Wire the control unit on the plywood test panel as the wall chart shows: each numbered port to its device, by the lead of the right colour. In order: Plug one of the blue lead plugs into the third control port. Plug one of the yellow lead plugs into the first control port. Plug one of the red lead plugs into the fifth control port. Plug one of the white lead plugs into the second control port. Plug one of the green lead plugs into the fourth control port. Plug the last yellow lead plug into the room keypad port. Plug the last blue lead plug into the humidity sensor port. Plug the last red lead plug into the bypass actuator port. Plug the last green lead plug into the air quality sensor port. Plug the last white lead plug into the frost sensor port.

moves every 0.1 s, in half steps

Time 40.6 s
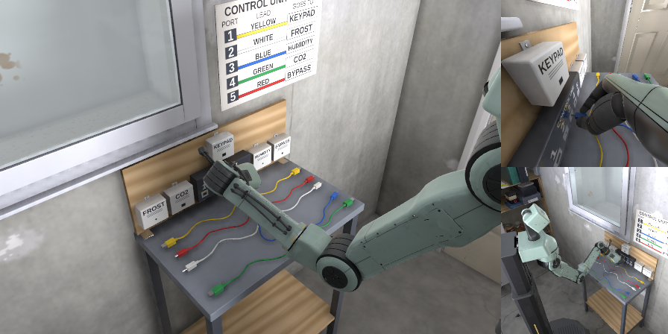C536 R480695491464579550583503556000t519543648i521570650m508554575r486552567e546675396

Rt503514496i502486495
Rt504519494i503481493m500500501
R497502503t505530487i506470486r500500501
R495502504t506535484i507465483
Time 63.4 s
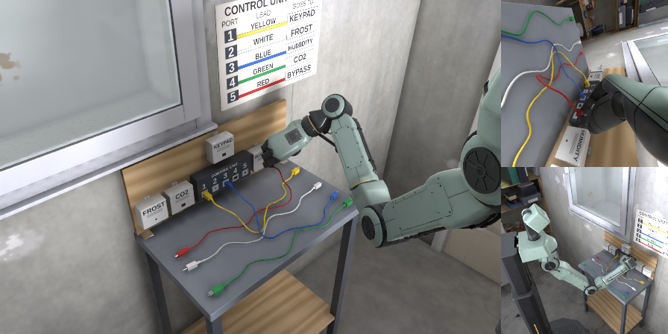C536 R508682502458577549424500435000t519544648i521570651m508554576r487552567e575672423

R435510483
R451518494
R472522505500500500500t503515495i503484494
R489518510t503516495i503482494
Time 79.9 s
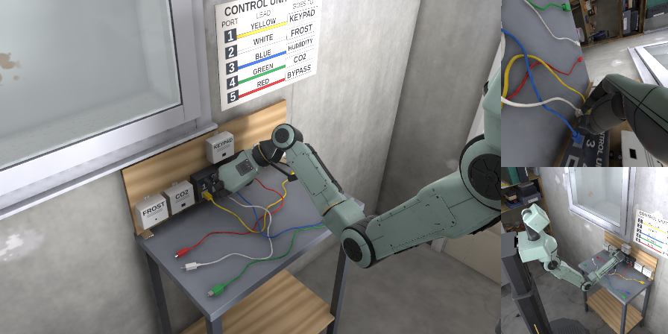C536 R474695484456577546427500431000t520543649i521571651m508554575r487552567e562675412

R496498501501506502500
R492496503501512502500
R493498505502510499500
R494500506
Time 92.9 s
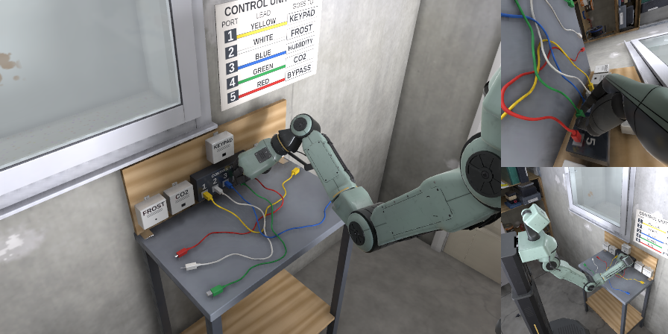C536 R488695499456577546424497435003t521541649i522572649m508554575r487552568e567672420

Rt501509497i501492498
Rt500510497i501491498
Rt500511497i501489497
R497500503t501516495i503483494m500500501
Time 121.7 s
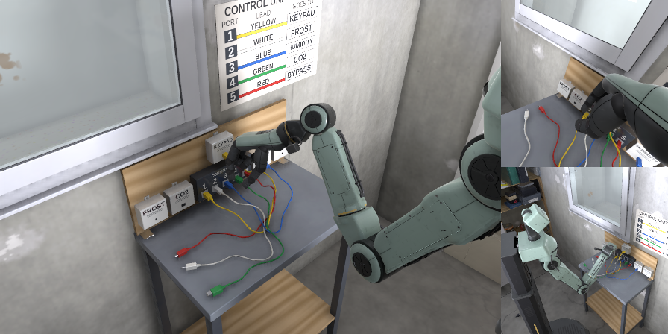C536 R488664459467594488413475543010t520536648i521577650m508552590r486548579e567680405

R443534469463534504500
R439542470461536505500
R434548470463536504500
R430556469465536504500
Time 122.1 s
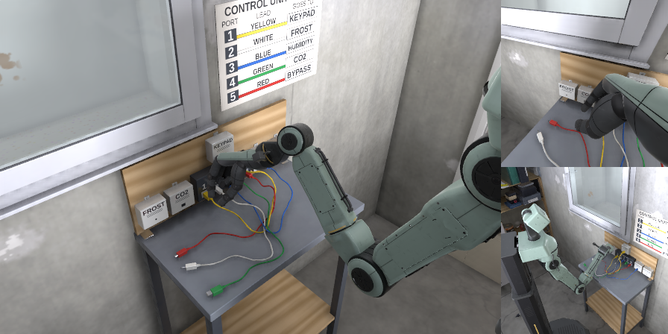C536 R471675451457585470432492573009t520536648i521577650m508552590r486548579e564682398

R427562468468532505500
R436564469476524504500
R449564475486516503500
R467562484
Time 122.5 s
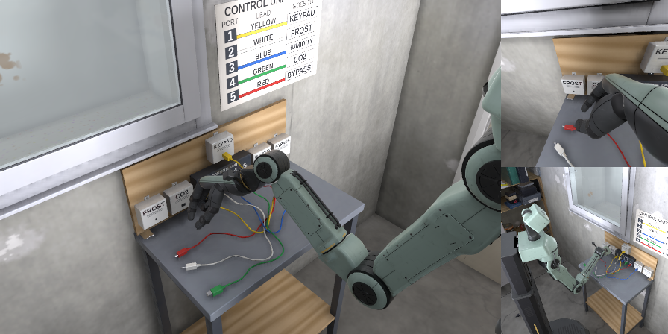C536 R458689445450579464445503583009t520536648i521577650m508552590r486548579e563684391

R482556491
R492544496
R497530499
R500516500
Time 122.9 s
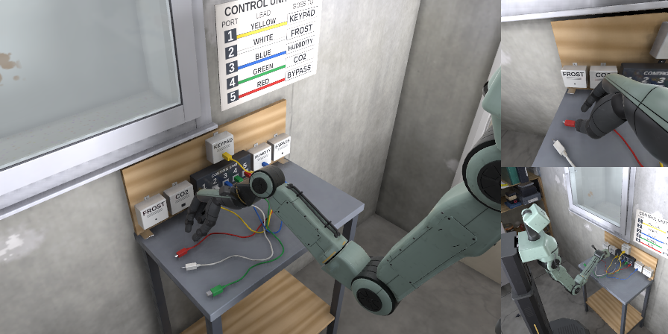C536 R456697444450579464445503583009t520536648i521577650m508552590r486548579e565685389

hold
hold
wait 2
R487512486
R472524474498502501500
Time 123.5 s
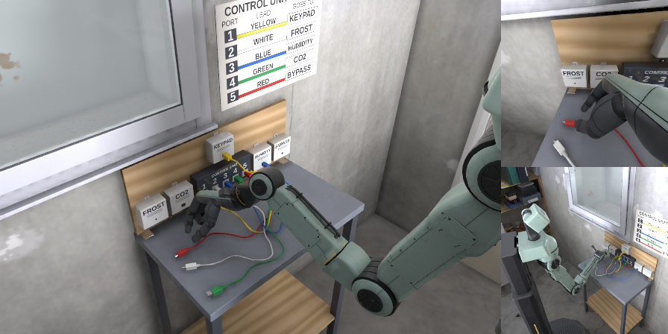C536 R455698443450579464445503583009t520536648i521577650m508552590r486548579e565685388

R471534472
R478538480
R490534491
R497524499
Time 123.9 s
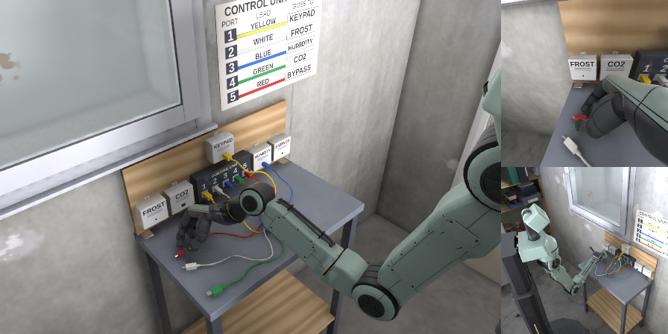C536 R450706439450579464445503584009t520536648i521577650m508552590r486548579e565685386

R499512498
R499504498
R499504498499500498500
hold
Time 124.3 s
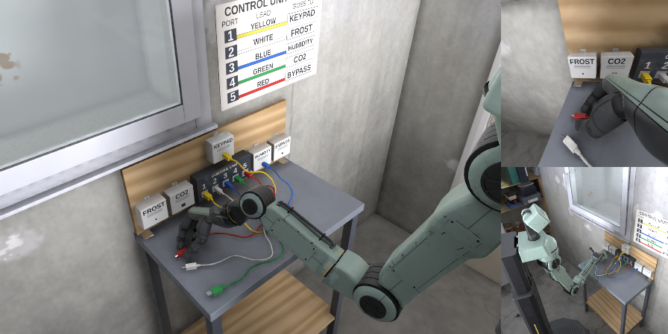C536 R450707439449579464446503584009t520536648i521576650m508552590r486548579e565685385

Rt500502500i500497500
Rt500504500i501496500
Ri501495500
Rt500503500i501495500
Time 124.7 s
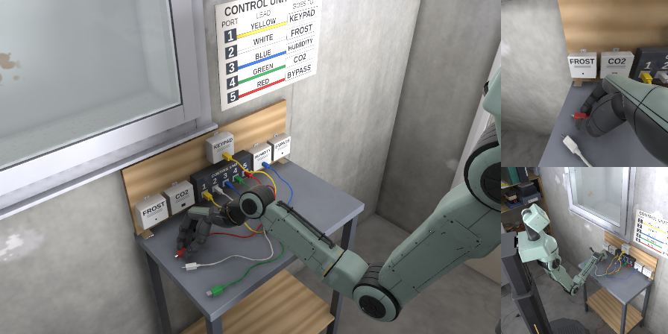C536 R450707439450579464446503584005t520538648i521574650m508552590r486548579e565685385

Rt499503500i500495500
Rt499503500i500495500
Rt499499500i499499500
Rt500506498i501494498m500500499r500500499
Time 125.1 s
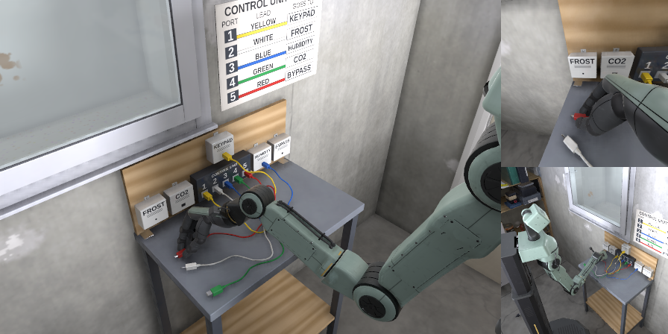C536 R450707439450579464445503584002t520540649i521569651m508552590r486548579e565685385

Rt501512496i502488495m500499496r500500496
R503502501t501517495i503484494
Rm500500496r500500496
Rt500513496i502488496m500500496r500500497
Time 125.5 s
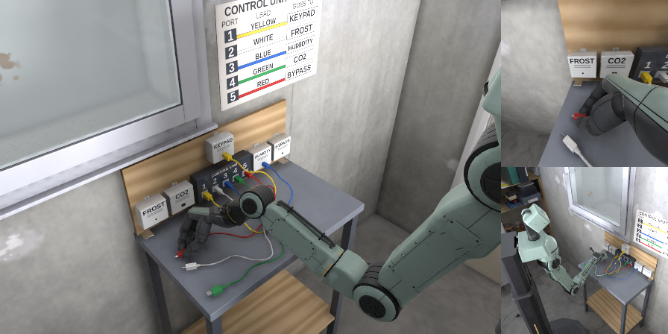C536 R450708439450579464445504584000t520541648i522568650m508552586r486549575e565685385

R500502500t500511497i501489497m500500496r500500497
Rt500513496i502487495m500500496r500501497
Rt500514496i502486495m500500496r500501497
R500488500t501515495i503485494m500500496r500501497
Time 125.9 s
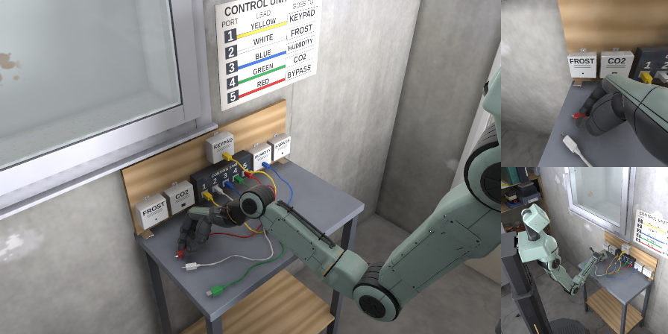C536 R450708439450579464445504584000t520541648i522568650m508552581r486549571e565685385

R502462499m500500496r500501497
R520438502500502500500t501510497i502490497m500501497
R553428501500506500500t500506498i500495498r500501498
R584434498500514500500t501508498i501493498m500502499r500502499
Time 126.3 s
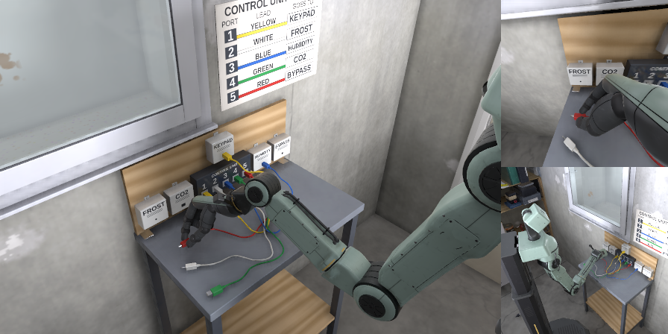C536 R455696439449579465448503585000t520541648i522568650m508553576r486551568e566686385

R606450499500524500500t501510497i501490496r500501499
R616464500500532500500t501511497i501489496
R620472498499540498500t502513496i502487495
R622478498499546498500t502514496i503486495
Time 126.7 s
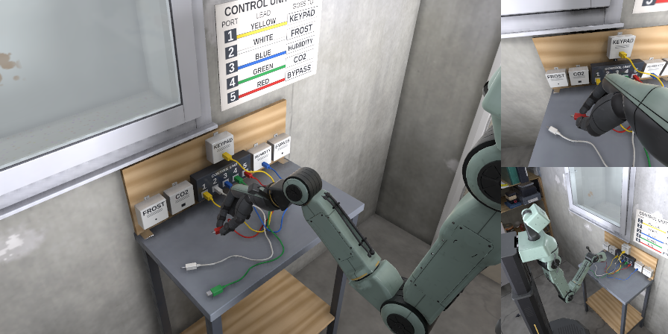C536 R480687439442579479470503595001t520541648i522568650m508554576r486552567e580690375

R623482500500550500500t502515495i503485495
R618482505500552500500
R613484516499554498500
R605488533499556498500
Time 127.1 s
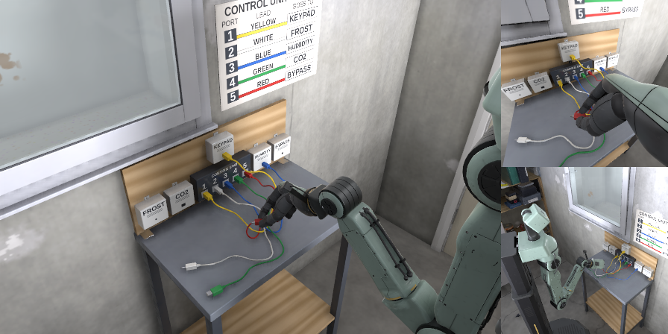C536 R506682441438578503509503600000t520542648i523568650m508554576r486552567e594691363

R596490549499556498500
R583492568499556498500
R568496586499556498500
R550500601499554498500
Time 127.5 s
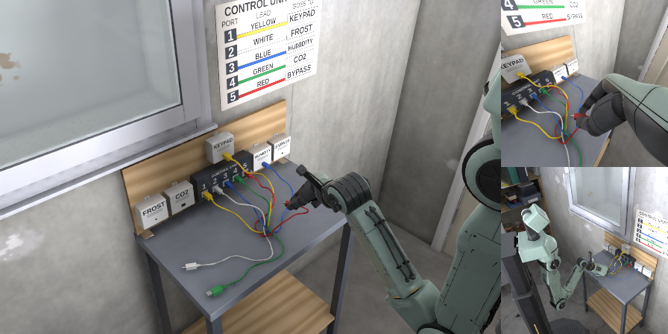C536 R525680456444578528549504587000t520542648i523568650m508554576r486552567e592691364

R534502611501552497500
R522504617501548497500
R516504619501542497500
R512506621501534497500
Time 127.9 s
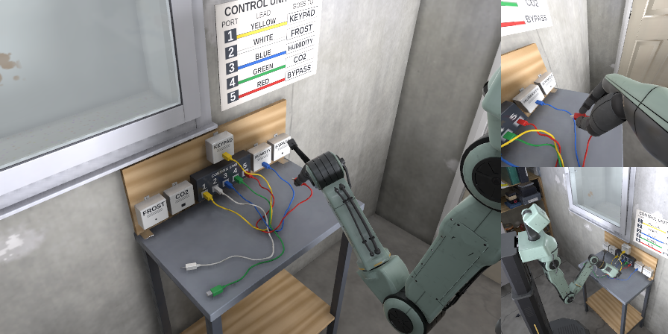C536 R532681482458579545576504565000t520542648i523568650m508554576r486552567e579689380

R511508621502524499500
R509510622502514499500
R505514619
R500520610
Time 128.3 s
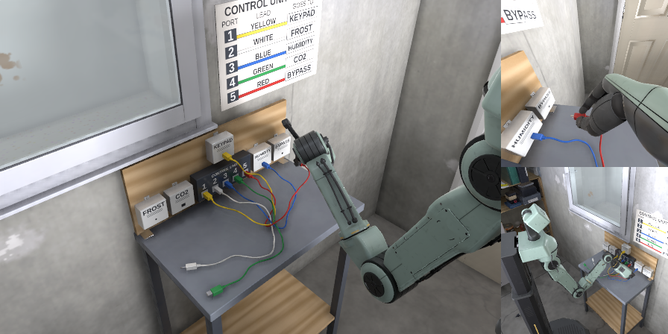C536 R534684509464579550583503556000t520542648i523568650m508554576r486552567e571684398

R493528596502502499500
R486532575
R481534555
R479532537
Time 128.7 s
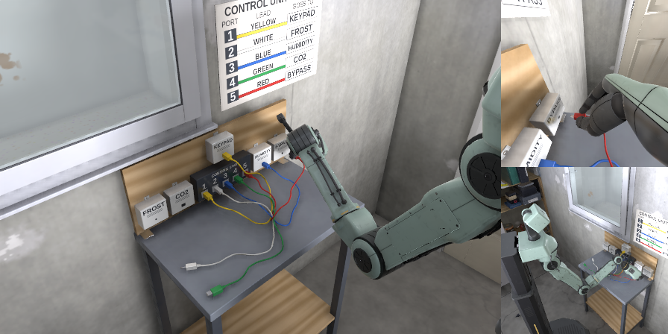C536 R532691526464579550584503555000t520542648i523568650m508554576r486552567e568679408

R483526525t503514495
R488518513
hold
Rt502512497i501487495
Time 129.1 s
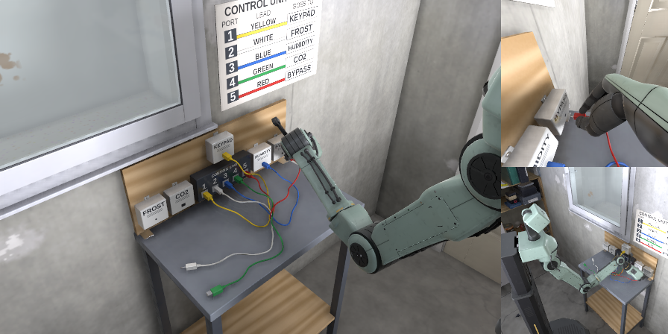C536 R529695530464579550584503555000t521542648i523568650m508554576r486552567e566677410

R500500500t501507498i500492497
Rt501505499i500494498
hold
hold
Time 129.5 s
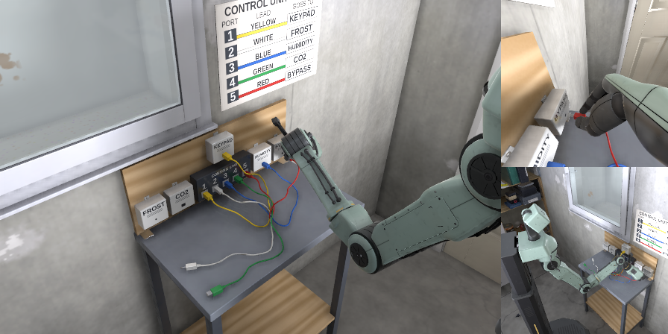C536 R529695530464579551584503555002t521541648i522569650m508554576r486552567e566677410

hold
hold
hold
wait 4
Rt499507498
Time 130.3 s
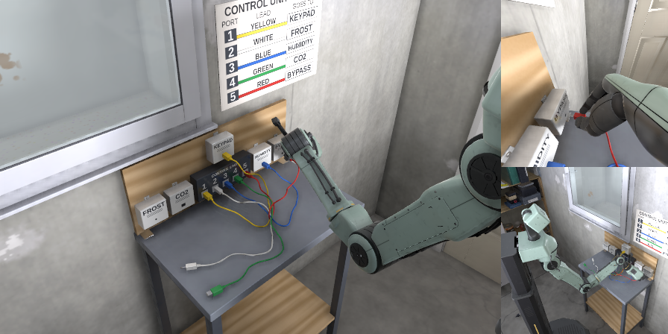C536 R529695530464579551584503555002t521541648i522569650m508554576r486552567e566677410

R501500502500498500500
R501500504500490500500
R500500506500484500500
R499500509500486500500
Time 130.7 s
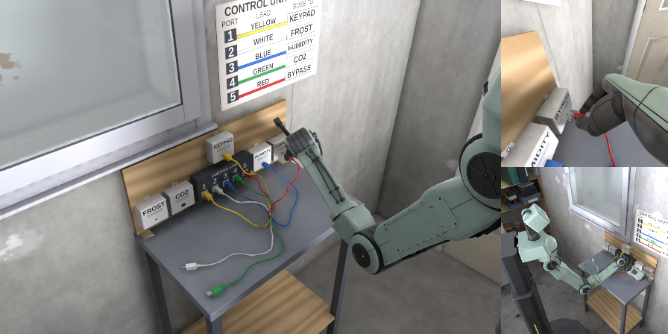C536 R529695531461579547579503561001t521541648i522569650m508554576r486552567e568678410

R497500510500492500500
R494500508
R494500506
R494500506
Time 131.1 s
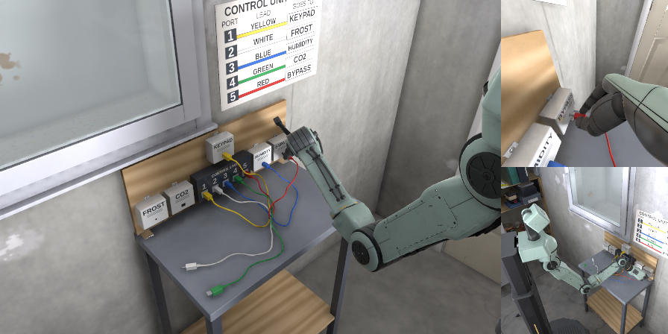C536 R528695533459579546577503563001t521541648i522569650m508554576r486552567e568677411

R494498506
R493500505
R493502505
Rt501508498i502492497
